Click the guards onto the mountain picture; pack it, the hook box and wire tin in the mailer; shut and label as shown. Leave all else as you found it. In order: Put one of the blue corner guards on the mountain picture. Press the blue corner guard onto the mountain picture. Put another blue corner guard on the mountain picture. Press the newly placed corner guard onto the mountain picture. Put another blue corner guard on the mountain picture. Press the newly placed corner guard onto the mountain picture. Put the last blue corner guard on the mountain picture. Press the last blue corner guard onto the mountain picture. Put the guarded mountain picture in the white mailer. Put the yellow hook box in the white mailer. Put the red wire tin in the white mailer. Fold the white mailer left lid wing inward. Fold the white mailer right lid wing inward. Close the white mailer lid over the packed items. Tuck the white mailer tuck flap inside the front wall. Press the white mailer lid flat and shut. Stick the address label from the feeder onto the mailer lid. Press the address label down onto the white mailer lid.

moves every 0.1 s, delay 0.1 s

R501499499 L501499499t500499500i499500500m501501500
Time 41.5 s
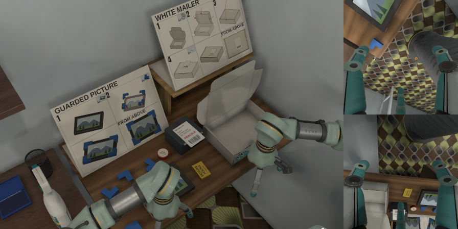C549 R573758413500600500403500477142t500418647i571541647m429541647e642709404 L496759371500600500597500523142t500582647i571459647m429459647e441714331

L494505502500499500500t500491500i492505500m508505500
L484516508500498500500t500488500i490506500m510506500
L471529515500497500500t500489500i490506500m510505500
L460540521500496500500t500492500i491505500m509505500
L453546524500495500500t500494500i490506500m510505500
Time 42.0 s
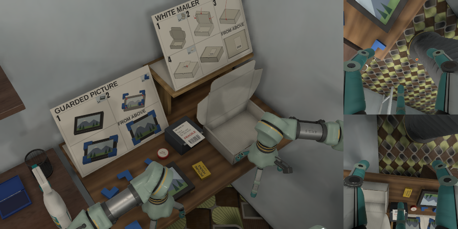C549 R574758413500600500403500477142t500418647i571541647m429541647e642709404 L491764374500600500597500525123t500569647i560465647m440465647e440716329

L449549525500495501500t500495500i490506500m510506500
L452546523501495501500t500495500i490505500m509506500
L459541520501496501500t500493500i490505500m510506500
L471532514t500492500i490506500m510506500
L484522508t500492500i490506500m510506500
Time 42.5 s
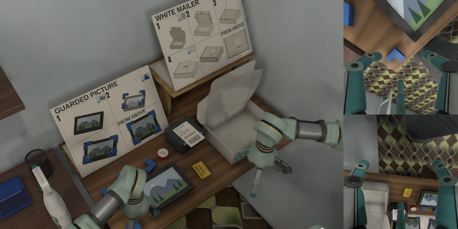C549 R573758413500600500403500477142t500418647i571541647m429541647e642709404 L472783384500600499595500531094t500560647i545474647m455474647e437725323

L493514503t500492500i490506500m510506500
L498509501t500491500i490506500m511506500
L500506499t500491500i489506500m511506500
L501504499t500489500i490506500m510505500
Lt500488500i495503500m505503500
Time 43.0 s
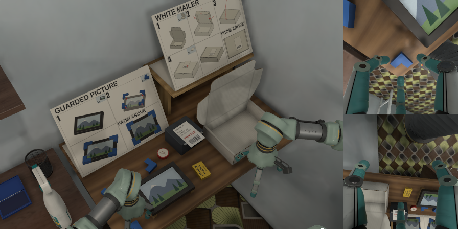C549 R573758413500600500403500477142t500418647i571541647m429541647e642709404 L469789385500600500595500532061t500546647i530482647m470483647e437728323

Lt500487500i497502500m503502500
Lt500497499i497502499m503502499
Lt500492497i487508495m513507495
Lt500495500i499500500m501500500
Lt500491498i492504497m508505497
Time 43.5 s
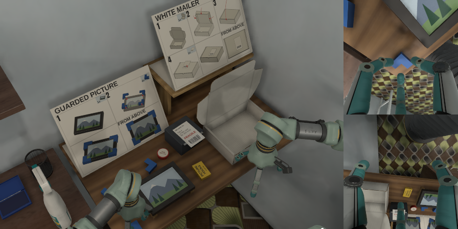C549 R573758413500600500403500477142t500418647i571541647m429541647e642709404 L469789385500600500595500532037t500532645i520489645m480488645e437728323

Lt500485495i486508493m514509493
Lt500500501i505498502m495498502
Li510495504m490494504
hold
hold
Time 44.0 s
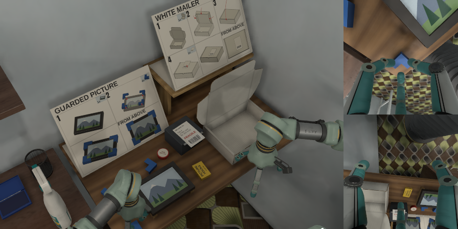C549 R573758413500600500403500477142t500418647i571541647m429541647e642709404 L469789385500600500595500532036t500527646i522488646m478488646e437728323

L502497499t500501500m498499500
hold
hold
L502498499
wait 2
L501506499
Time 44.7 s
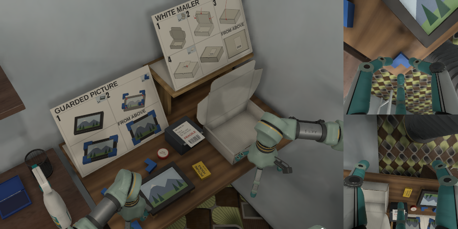C549 R573758413500600500403500477142t500418647i571541647m429541647e642709404 L470789385500600500595500532042t500529646i525486647m475486647e437728323

L501514500
L501520500
L501520500
L501517500
L501512499
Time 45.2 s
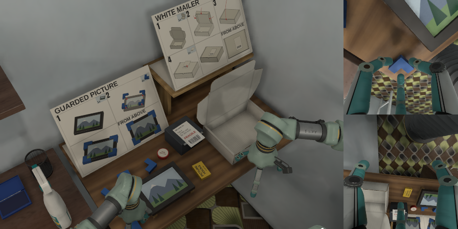C549 R573758413500600500403500477142t500418647i571541647m429541647e642709404 L469795386500600500595500532042t500529646i525486647m475486647e437731323

L501507499
hold
hold
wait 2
Lt500495500i495503500m504502500
hold
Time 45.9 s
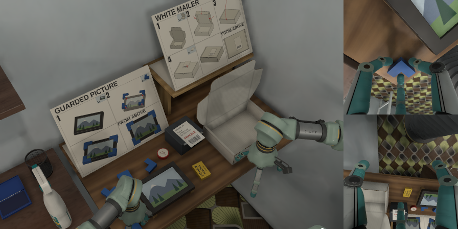C549 R573758413500600500403500477142t500418647i571541647m429541647e642709404 L469798386500600500595500532042t500529646i525486647m475486647e437732323

Lt500495500i495503500m504502500
Lt500495500i495503500m504503500
Lt500495500i495503500m504503500
Lt500495500i495503500m504503500
Lt500499500i497501499m502501500
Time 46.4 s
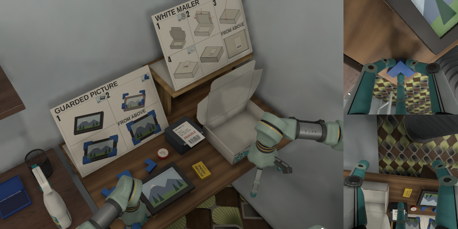C549 R573758413500600500403500477142t500418647i571541647m429541647e642709404 L469798385500600500595500532028t500521647i519490647m480489647e437732323

Lt500495497i492504495m508504496
Lt500490495i486508492m514508493
Lt500487494i483510491m517510491
L501490501500493500500i484509492
L501474503500481500500
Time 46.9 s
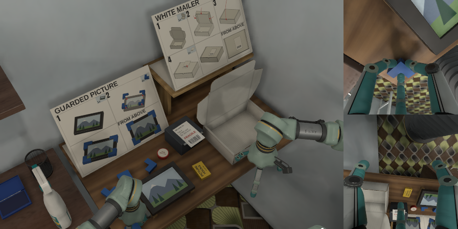C549 R573758413500600500403500477142t500418647i571541647m429541647e642709404 L469798385500600500595500532024t500519646i516491646m481490646e437732323

L500461512500465500500i485507492
L500457525500451500500
L499463538500441500500m517509491
L498473549500436500500
L497484555500434501500
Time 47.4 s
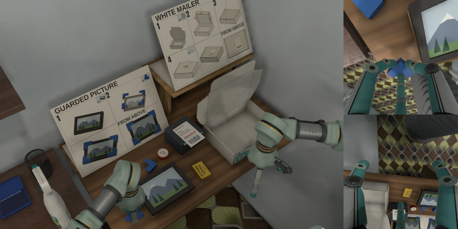C549 R573757413500600500403500477142t500418647i571541647m429541647e642709404 L469785394500600500564500577024t500519646i516491646m481490646e439729328

L497491558500433501500
L497496557500435501500
L498497554501440501500
L499500542501453501500
L500504526501470501500
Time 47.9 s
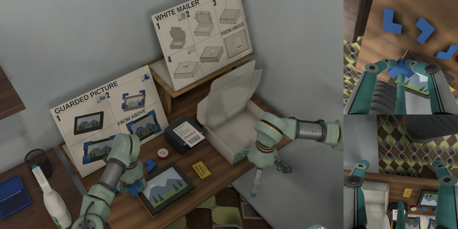C549 R573758413500600500403500477142t500418647i571541647m429541647e642709404 L467782416500600499483501599024t500519646i516491646m481490646e450729346

L500507512
L500508503
L500506500
L501504499
hold
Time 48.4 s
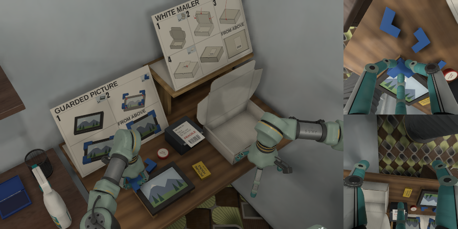C549 R573757413500600500403500477142t500418647i571541647m429541647e642709404 L466785421500600500464500593024t500519646i516491646m481490646e455731351

hold
L501499499
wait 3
L500500498
L499502497
L499505497
